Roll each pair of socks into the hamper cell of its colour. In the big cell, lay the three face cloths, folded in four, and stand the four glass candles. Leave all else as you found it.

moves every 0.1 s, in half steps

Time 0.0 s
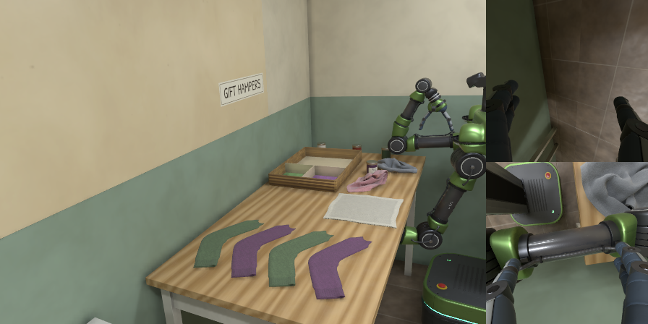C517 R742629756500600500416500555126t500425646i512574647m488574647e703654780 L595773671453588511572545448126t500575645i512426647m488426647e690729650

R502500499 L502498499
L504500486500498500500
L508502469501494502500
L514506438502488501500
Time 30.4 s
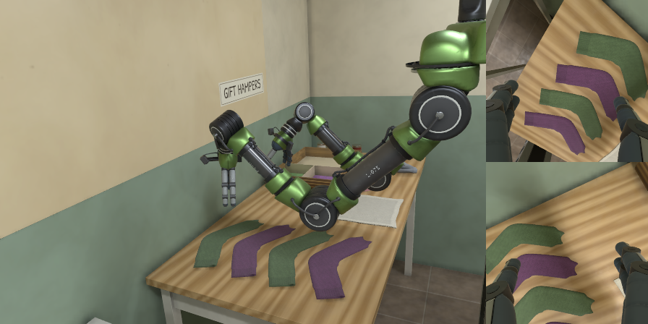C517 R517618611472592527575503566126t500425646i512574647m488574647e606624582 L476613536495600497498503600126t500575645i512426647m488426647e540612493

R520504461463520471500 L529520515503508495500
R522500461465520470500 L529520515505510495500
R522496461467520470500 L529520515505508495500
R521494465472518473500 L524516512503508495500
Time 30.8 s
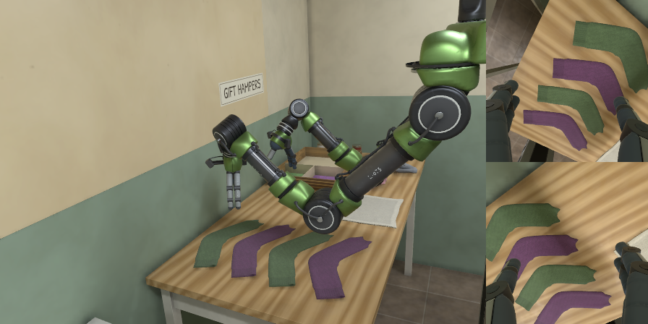C517 R520619604490599510583503556126t500425646i512574647m488574647e602620583 L480617538498600499503501600126t500575645i512426647m488426647e543614492

R517494472477516477500 L520512511503506495500
R512496482 L514506506
hold
hold
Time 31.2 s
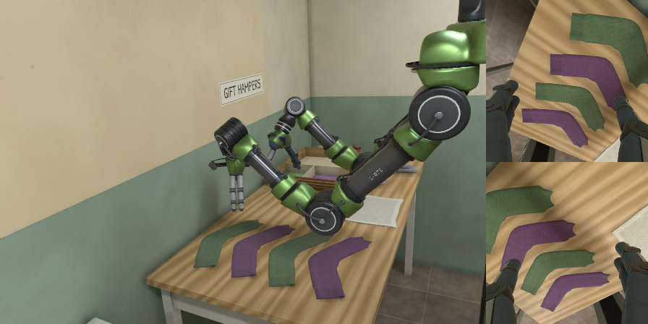C517 R522619601500600501586500550126t500425646i512574647m488574647e599618584 L483619540500600500505500600126t500575645i512426647m488426647e544615492

hold
hold
R502498499
hold
hold
L499500498
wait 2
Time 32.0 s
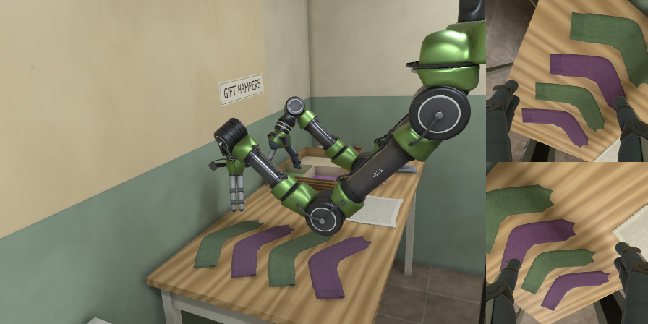C517 R522618600500600501587500550126t500425646i512574647m488574647e599618584 L482619539500600500505500600126t500575645i512426647m488426647e544615492

L502498499
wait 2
R502510499t500508500i500492500m500492500 L503510497t500491500i500509500m500509500
R501524498t500512500i500488500m500488500 L503524497t500488500i500512500m500512500
R501544498498498501500t500511500i500489500m500489500 L502544493t500489500i500511500m500511500
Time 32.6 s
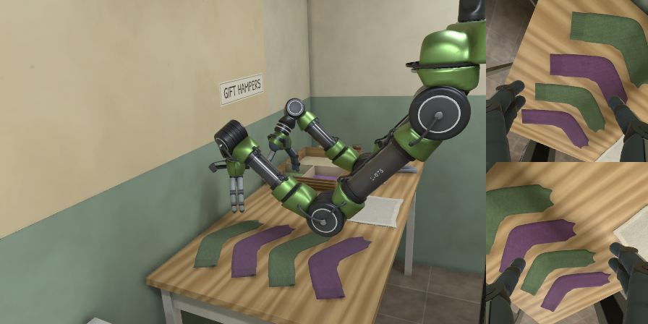C517 R522621600500600500587500550112t500434646i512564647m488564647e600619584 L482621539500600500505500600112t500566646i512436647m488436647e545616492

R501560498t500510499i500490499m500490499 L502560493t500489500i500511500m500511500
R501572498t500511500i500489500m500489500 L502570491t500489500i500511500m500511500
R501576498500498500500t500511500i500489500m500489500 L502576491t500489500i500511500m500511500
R501576496t500512500i500488500m500488500 L502576491t500489500i500511500m500511500
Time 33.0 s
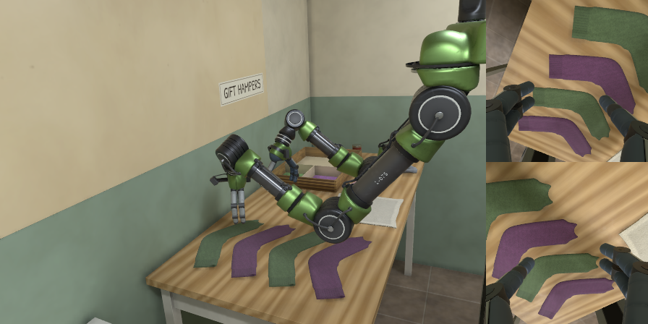C517 R522632600500600500586500551087t500447646i512551647m488551647e604622582 L482632538500600500505500600087t500553646i512449647m488449647e549620490

R501576496500496500500t500511500i500489500m500489500 L502576491498498501500t500489500i500511500m500511500
R501578496t500511500i500489500m500489500 L502576491t500489500i500511500m500511500
R501576496t500511500i500488500m500488500 L502576491t500489500i500511500m500511500
R501578498500498500500t500502500i500498500m500498500 L502576491t500499500i500501500m500501500
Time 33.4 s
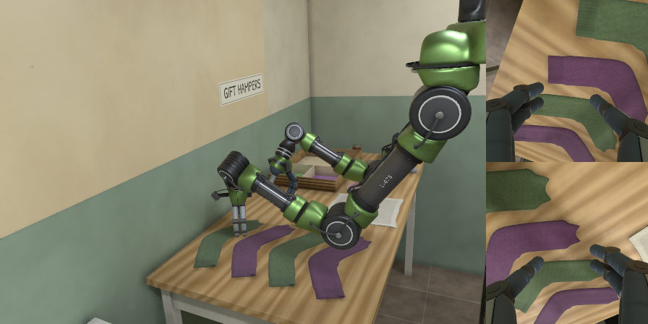C517 R522644599500600499585500552060t500461646i512538647m488538647e609625580 L482645537500600499504501600061t500540646i512461647m488461647e553623487

R501576498t500511498i500492499m500492499 L502576491t500493499i500506499m500506499
R501578498500498500500t500502500i500499500m500499500 L502576491t500497500i500504500m500504500
R501576496t500510498i500491499m500491499 L502576491t500495500i500505500m500505500
R501576496501496502500t500501500i500498500m500498500 L502576491t500493499i500505500m500505500
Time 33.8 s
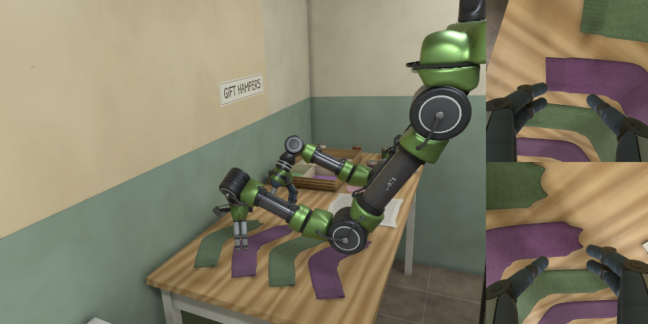C517 R521657599501600499585500553048t500467645i512533646m488533646e612628579 L482657535500600499504501600053t500536646i512465647m488465647e557626485

R501576496t500507499i500495499m500495499 L502576491t500485497i500511498m500511498
R501578498t500498501i500501500m500501500 L502576491501498502500t500499500i500501500m500501500
R501574498500498500500 L502572491t500504501
R501566498500498500500 L502564493
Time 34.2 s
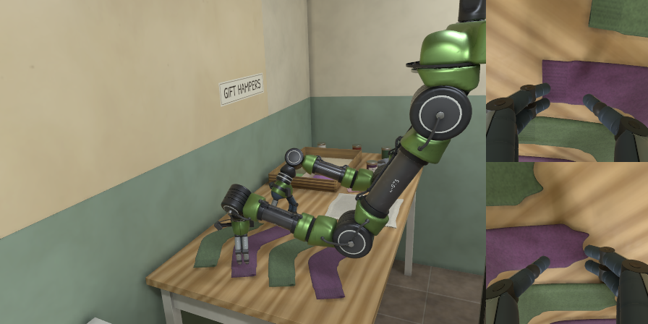C517 R521669599501600500584500555048t500467645i512532646m488532646e615629577 L482669534500600499504501600046t500532645i512468647m488468647e560628483

R501552498 L503550495
R501532498 L501530498
L501516498t500501500
hold
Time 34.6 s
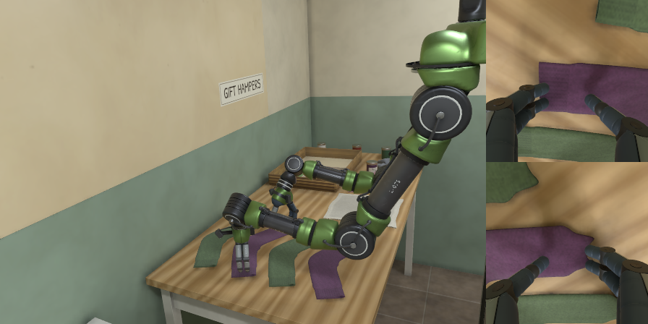C517 R521675598500600500583500555049t500466645i512533646m488533646e616630577 L482675534500600500503500600049t500534646i512467647m488467647e561629483

hold
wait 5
R499500498 L502498501
R495500497 L502500501
R492502494 L501504504
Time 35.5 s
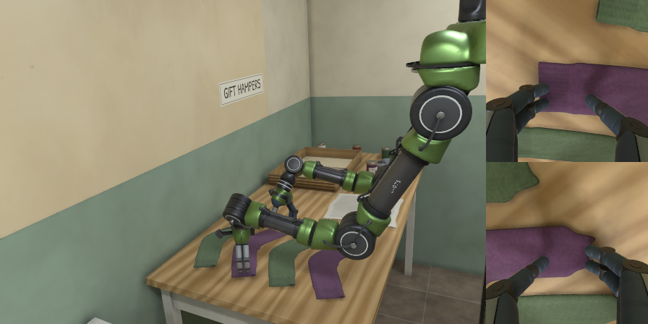C517 R521675598500600500583500555049t500466645i512533646m488533646e616630577 L482675534500600500503500600050t500534646i512467647m488467647e561629483

R488504493 L502508506
R488506493 L502508506
R488506493 L502510506
R490508493 L501510504
